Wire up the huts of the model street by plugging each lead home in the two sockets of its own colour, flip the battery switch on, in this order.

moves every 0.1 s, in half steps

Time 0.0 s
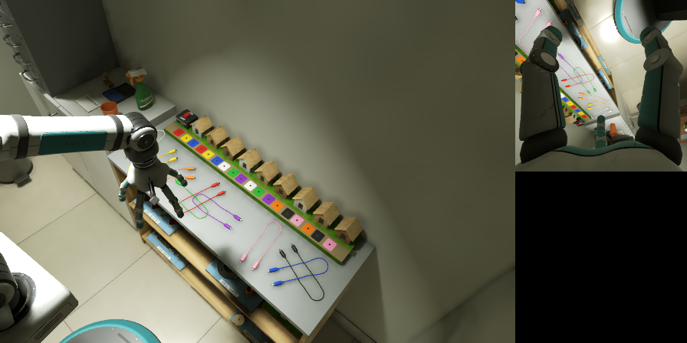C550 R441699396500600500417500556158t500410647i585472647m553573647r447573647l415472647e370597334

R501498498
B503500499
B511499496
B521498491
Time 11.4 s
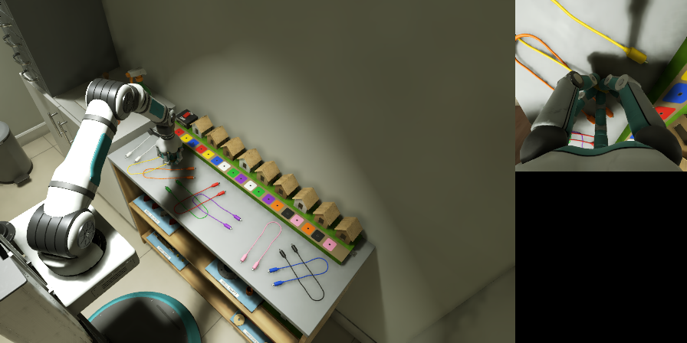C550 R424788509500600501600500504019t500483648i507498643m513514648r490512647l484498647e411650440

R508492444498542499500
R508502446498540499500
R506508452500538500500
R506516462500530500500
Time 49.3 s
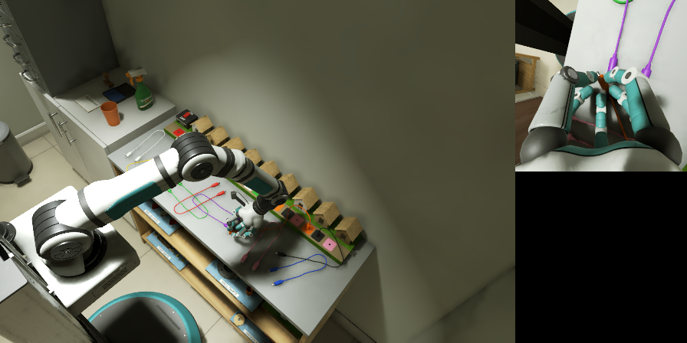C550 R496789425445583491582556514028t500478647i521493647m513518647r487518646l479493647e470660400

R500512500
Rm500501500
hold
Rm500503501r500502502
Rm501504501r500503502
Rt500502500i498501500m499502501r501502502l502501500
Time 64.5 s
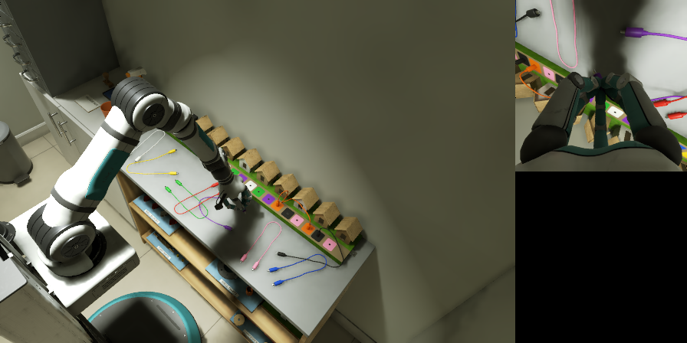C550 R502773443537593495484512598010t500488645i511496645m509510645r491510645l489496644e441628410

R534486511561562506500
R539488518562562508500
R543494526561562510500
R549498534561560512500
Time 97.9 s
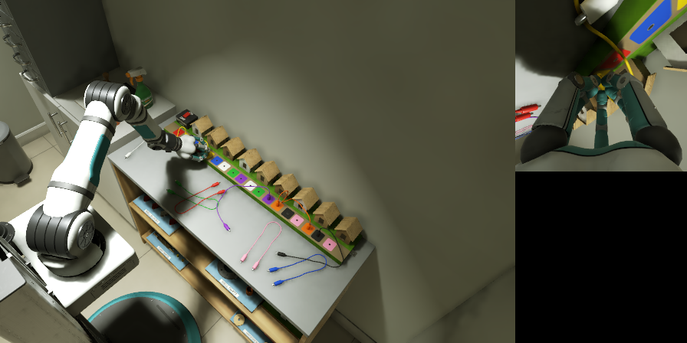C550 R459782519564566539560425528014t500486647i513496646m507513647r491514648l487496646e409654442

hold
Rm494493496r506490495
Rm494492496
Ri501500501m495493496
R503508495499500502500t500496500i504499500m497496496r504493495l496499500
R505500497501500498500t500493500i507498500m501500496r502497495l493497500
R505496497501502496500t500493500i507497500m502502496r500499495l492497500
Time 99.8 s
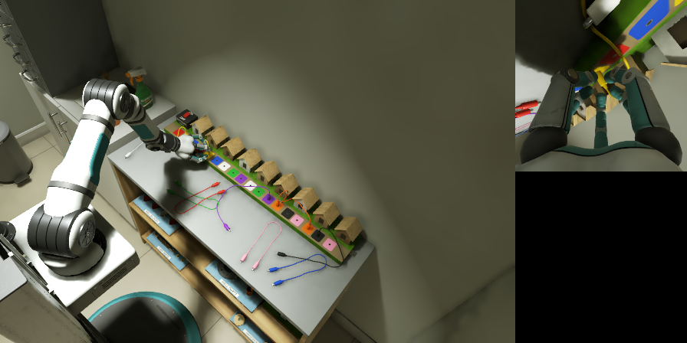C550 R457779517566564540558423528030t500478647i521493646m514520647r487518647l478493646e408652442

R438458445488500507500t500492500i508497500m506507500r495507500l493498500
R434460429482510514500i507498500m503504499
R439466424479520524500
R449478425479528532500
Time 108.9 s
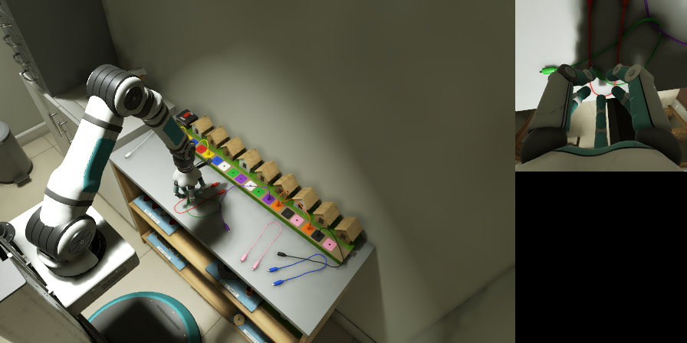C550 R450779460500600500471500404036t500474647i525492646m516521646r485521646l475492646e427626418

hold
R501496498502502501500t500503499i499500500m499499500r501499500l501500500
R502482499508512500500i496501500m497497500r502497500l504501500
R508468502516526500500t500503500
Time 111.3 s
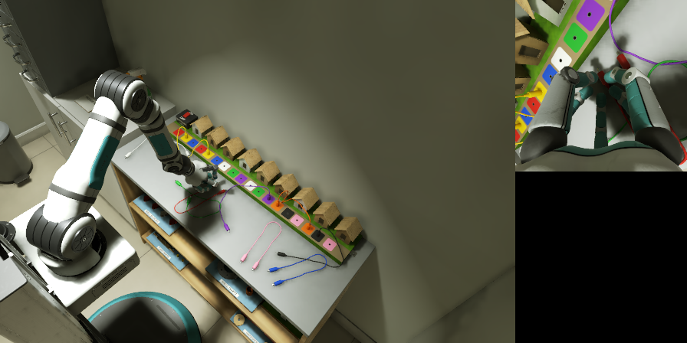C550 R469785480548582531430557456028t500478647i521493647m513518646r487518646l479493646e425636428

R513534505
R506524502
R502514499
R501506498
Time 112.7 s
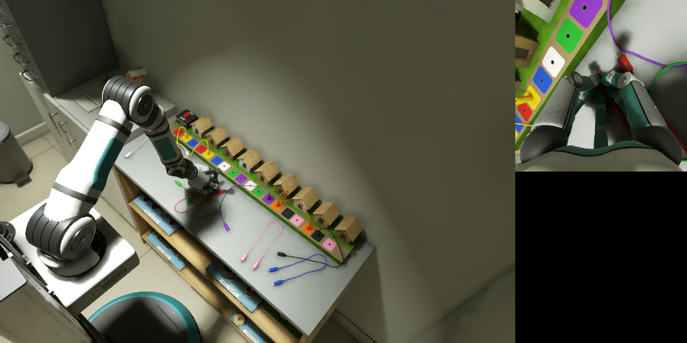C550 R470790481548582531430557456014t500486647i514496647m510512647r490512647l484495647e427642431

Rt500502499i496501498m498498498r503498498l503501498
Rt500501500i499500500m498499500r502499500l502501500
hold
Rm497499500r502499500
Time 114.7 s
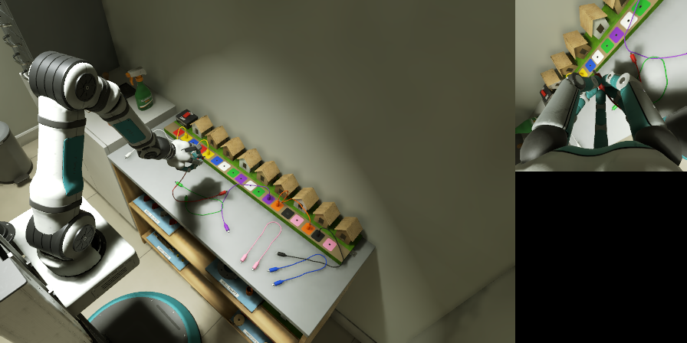C550 R456741472550573546438568461011t500487647i513496647m509511647r491511647l487496647e410608401

R454384461516492494500m494499498
R470382473520494493500
R488376489525498492500
R505372503527500491500
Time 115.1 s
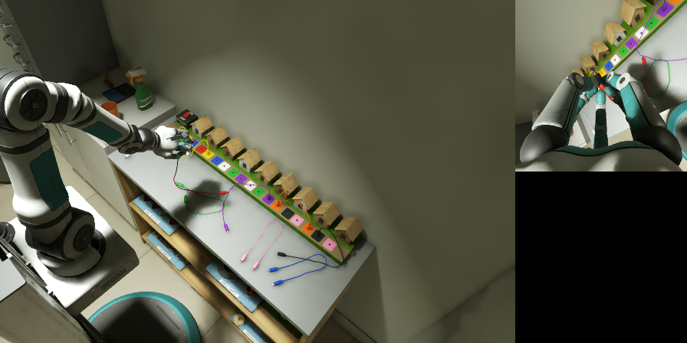C550 R451715469552561559443577471011t500487647i513496647m509511647r491511647l487496647e400598374

R513372512528500489500
R517372515522498485500r507499498
R517372515518496480500
R516372517513492474500m493498498
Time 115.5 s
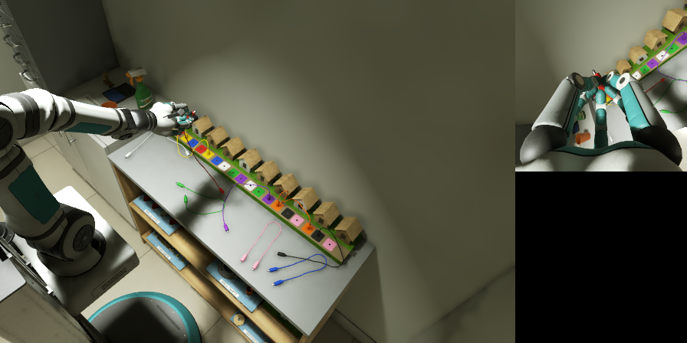C550 R454688472557545569454587482011t500487647i513496647m509511647r492511647l487496647e393596355

R511372521508488471500
R490392537496480466500
R463420554485472463500
R434456570475462460500
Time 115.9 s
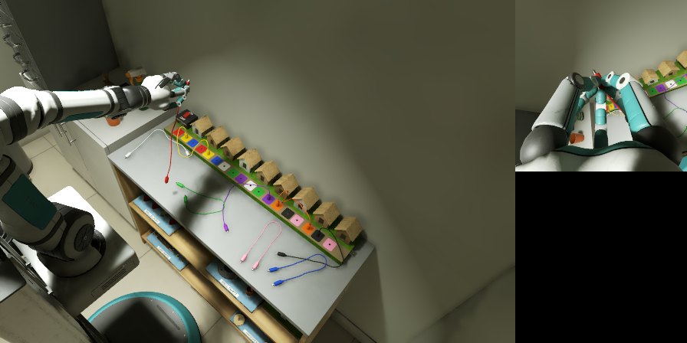C550 R450667482555535576481594471011t500487647i513496647m508511647r492511647l487496647e391597347

R413486581469456461500r507498497
R404502584465452460500
R402506584466450458500m493498497
R403508580468450455500
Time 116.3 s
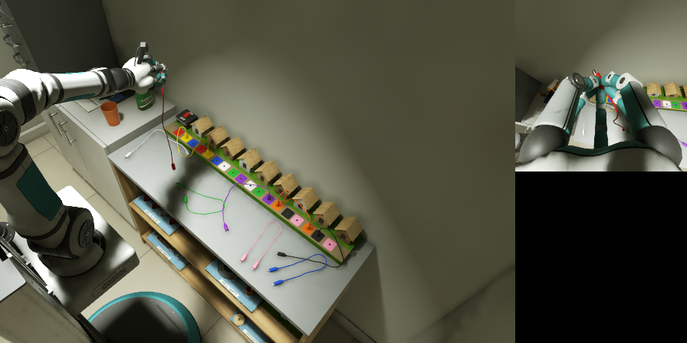C550 R429668500539541583522583449011t500487647i513496647m508511647r492511647l487496647e394596356

R406508577471448453500
R408508575473448452500m492499497r508498497
R408508573476448450500
R412516568477450446500
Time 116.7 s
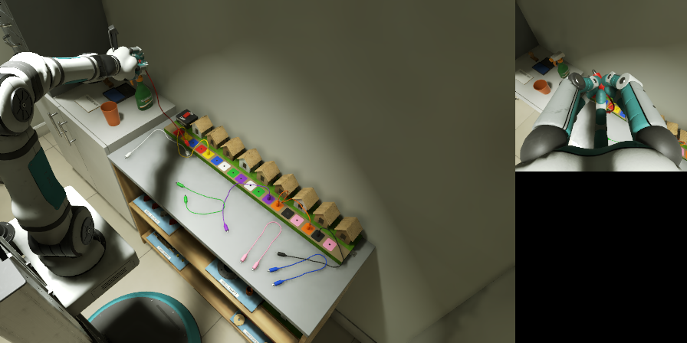C550 R408670517523546586567556452011t500487647i513496647m508511647r492511647l487496647e395597369

R420524560478452443500
R440544546476454442500m492499497
R467570522471458439500m492499496
R494596500467462438500
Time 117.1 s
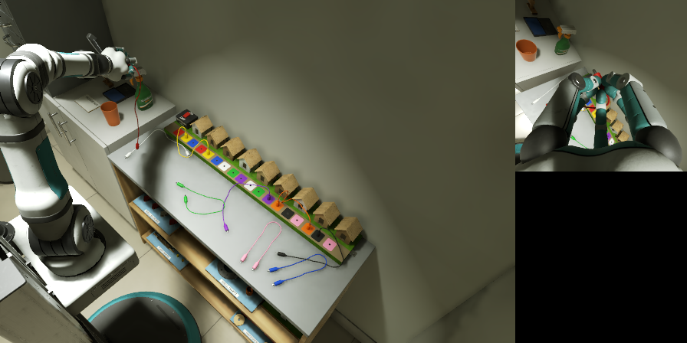C550 R397683525518555582595511471010t500487647i513496647m508511647r492511647l487496647e393599383

R513612483462464438500
R524620473457466441500
R529622468455466443500
R530622464454466449500
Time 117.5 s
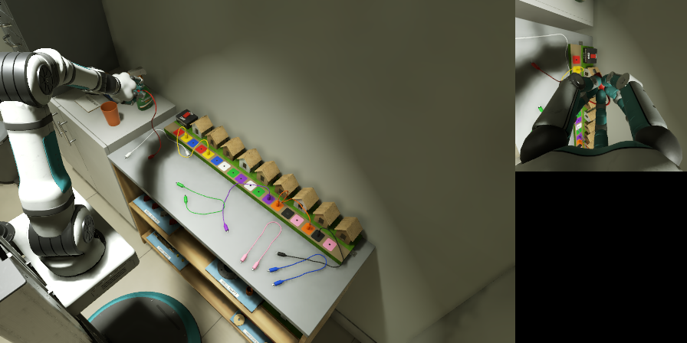C550 R402709520526569568594465500010t500487647i513496647m508511646r492511647l487496647e392603394

R532620463454466453500r508499496
R535618462455466459500
R537618460453468465500
R538616465456470470500
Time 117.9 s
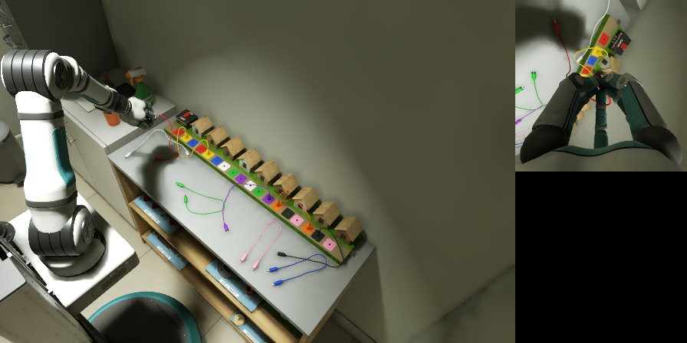C550 R410735512533581549576447536010t500487647i513496647m508511646r492511646l487496647e393610408

R543614472459472477500
R557604488465478483500m491499498
R576586516476486488500
R591570540486494490500
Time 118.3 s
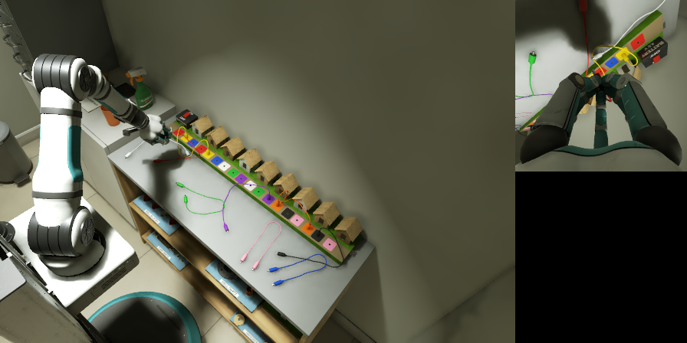C550 R424757512537586535563449558010t500487647i513496647m508511647r492511646l487496647e397622423

R597558554495502495500r509499498
R594556558501506496500
R583558555505510497500m492499497
R568556547505510497500
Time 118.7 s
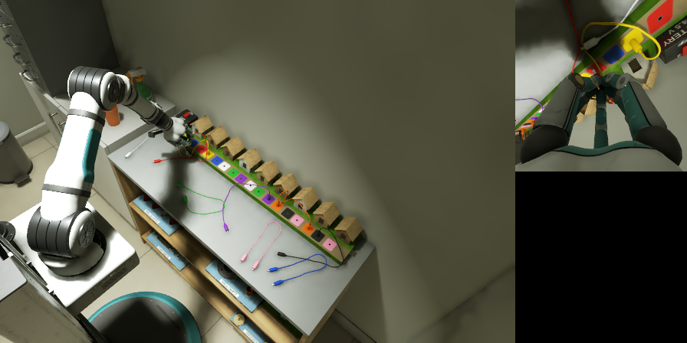C550 R443770524541585533565448555011t500487647i513496647m508511647r492511647l487496647e406638435

R550548538506506500500
R531534525504504499500
R514514510
Rm492499496r508498496
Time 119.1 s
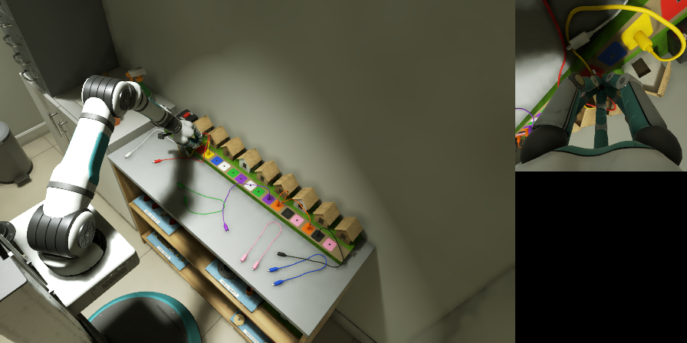C550 R449777528542584533566447553011t500487647i513496647m508511647r492511647l487496647e410648440

R501494498502500501500
hold
hold
hold
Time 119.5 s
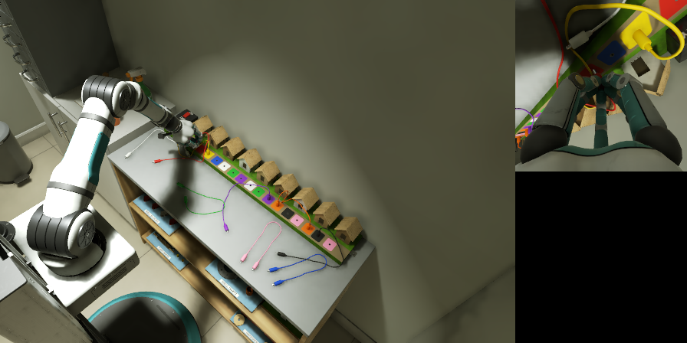C550 R449776529542584533566446552010t500487647i513496647m508511646r492511646l487496647e410648440

R512500495
R524504494499500498500m491499497
R524506494
R515506498
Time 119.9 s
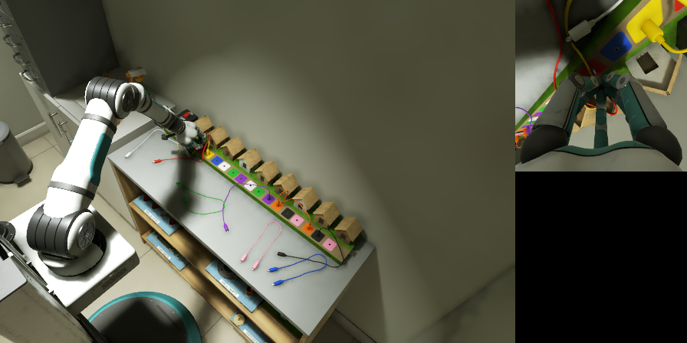C550 R453778528543584533566446553010t500487647i513496647m508511646r492511646l487496647e411649440

R509504498r508499497
R507504498502500499500
R503502495506500491500
R498502491512500485500
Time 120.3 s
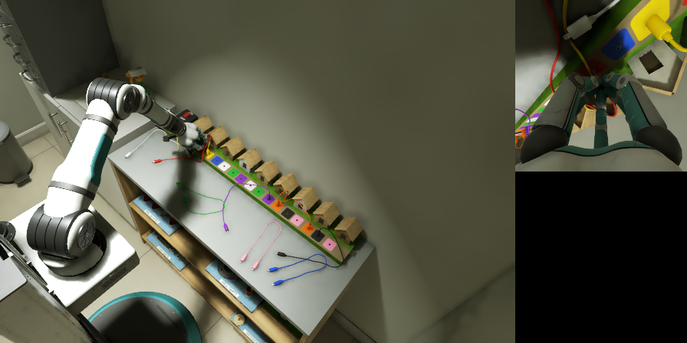C550 R454779528546581535563442551010t500487647i513496647m508511647r492511646l487496647e412650440

R494502490516500479500
R492504490519500476500
R490506491521500475500
R488506491521500475500t500499500
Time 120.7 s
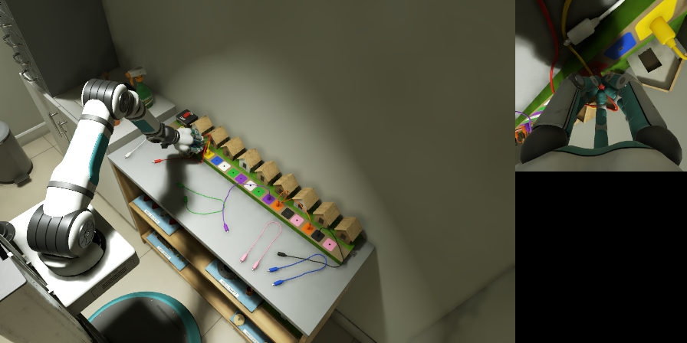C550 R453780527559567545552426542010t500487647i513496647m508511647r492511646l487496647e408652442

R488506491518500480500
R489506493508500492500
R493506494499500502500
R497504495r508498497
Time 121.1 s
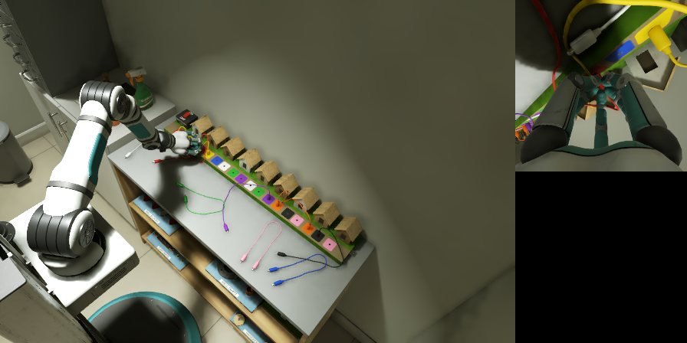C550 R451781526562561549548421538012t500487647i513496647m508512647r492512647l487496647e405655443

hold
hold
Rm491497497r508497497
Rm491497496
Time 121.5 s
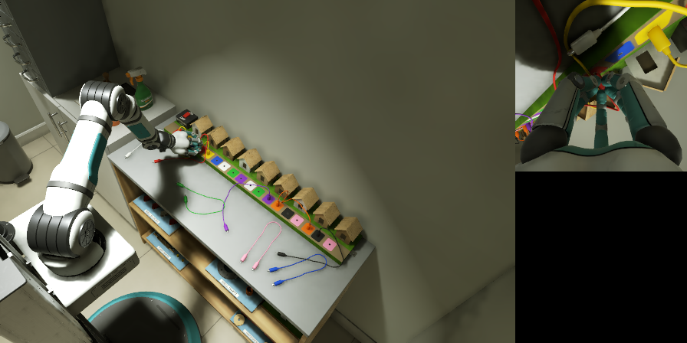C550 R451781526562561549548421538013t500487647i513496647m508512647r492513647l487496647e405655443

Rm491496496r508496496
R501504496497500503500r508495496
R500508494494500507500
R500510494492500508500
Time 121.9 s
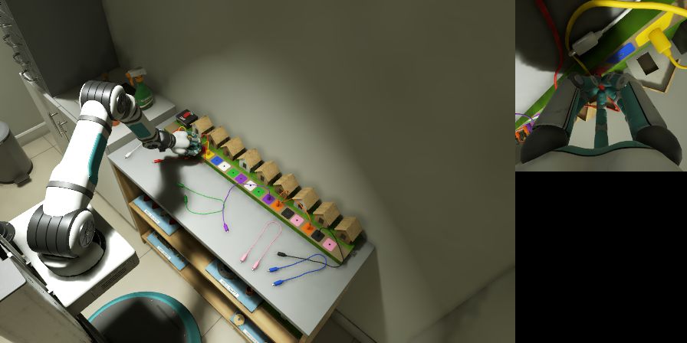C550 R450781526561564547550423540013t500487647i513496647m508512647r492513648l487496647e405654443

R500512494494500509500m492495495r508494495
R502514494496500507500r509494495
R502516494
R501514496m492494495r509493495
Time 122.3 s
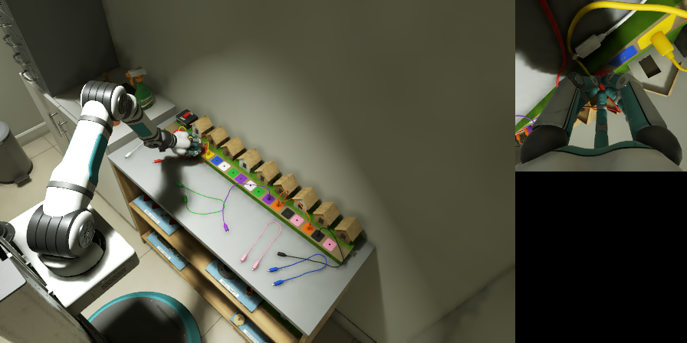C550 R450782526559566547552425541013t500487647i513496647m508513647r492513648l487496647e406654443

R503512497r509492494
hold
Rm492493495r509491494
R501512496m492492494
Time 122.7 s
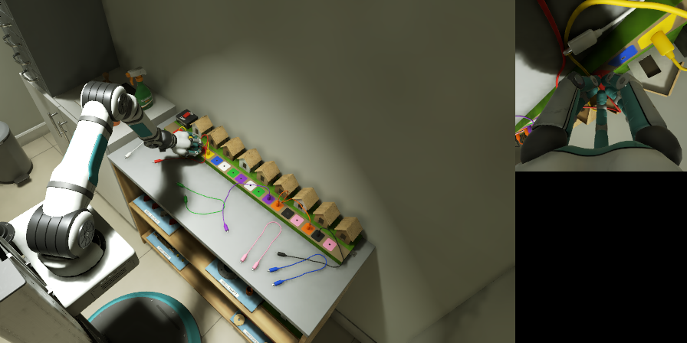C550 R451782526559566547552425541013t500487647i513496647m508513647r492513647l487496647e406655443

Rr509491493
Rt500499500i501500499r508491493l499500499
R501506496498500499500t500495500i504499500m495496495r506494494l496499500
R503498497501500498500t500490500i507498500m498500495r503498494l492498500
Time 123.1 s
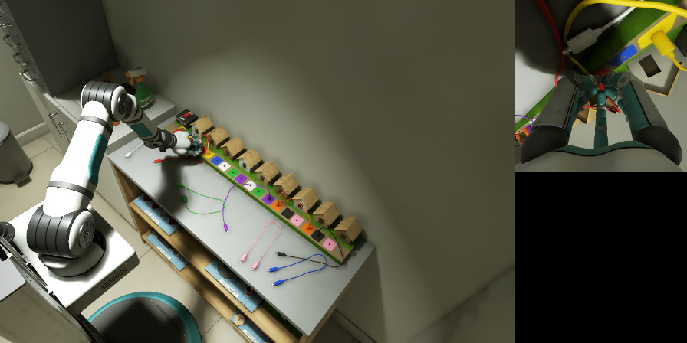C550 R451782526560565547551424541014t500484646i515495646m508512646r491512646l485495646e406655443

R503496497503500497500t500489500i507498500m499502496r503500495
R501492496503500495500t500491500m500503497r502502496l495498500
Rt500492501m501504499r501504499
Rt500493502m501505501r499504501
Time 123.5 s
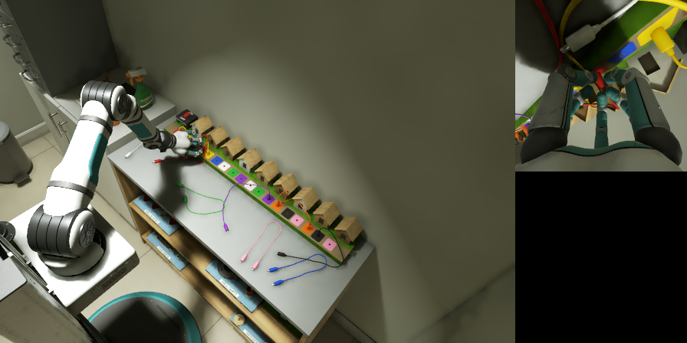C550 R451781526561563548549422540020t500477645i520493646m509514642r493514642l480493646e406655443

Rt500495502m502505502r498504502
Rm503504503r496504504
Rt500496503m503504503r496503504
Rt500497503m503502503
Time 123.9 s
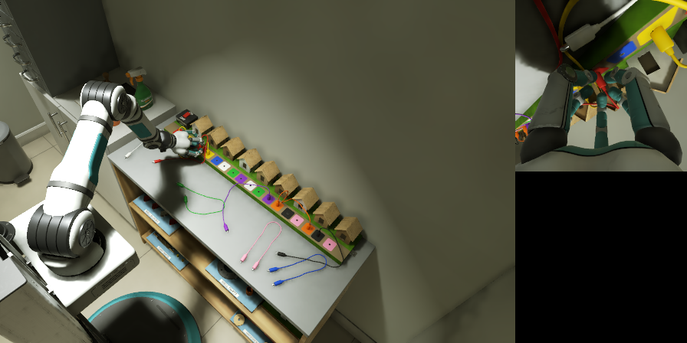C550 R451781526561563548549422540028t500477646i521493646m511519645r488518646l479493646e406654443

R498498493m502500502
R485484478498498501500r499500500
R472468456495496505500t500497502
R471452428494496521500t500500501m500499500
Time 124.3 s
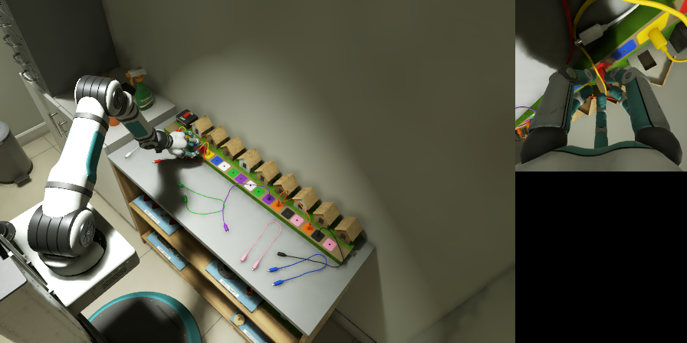C550 R447777520558566547550425543031t500474648i521493646m513518647r487518646l479493646e404649441

R481448406496502538500t500503499
R497450394497512557500t500504498
R506460396499522568500
R511470420502524556500
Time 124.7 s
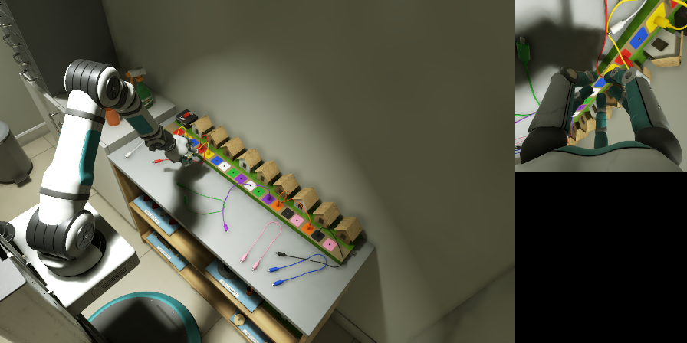C550 R445768499531585542580452536028t500478647i521493646m513518647r487518646l479493646e411628426

R511482443502524540500
R510490455500524531500
R511490459501522527500
R511488459502522525500
